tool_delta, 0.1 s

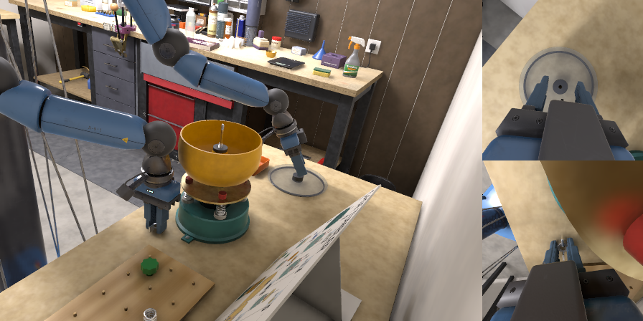R -131 557 685, 0 100 0, 91 0 -41, 20. L 249 515 978, 50 87 -3, -6 0 -100, 54. Camera 572, 6 47 88, 99 -12 0

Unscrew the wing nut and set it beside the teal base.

R500500499500500500522 L500500500500500500500
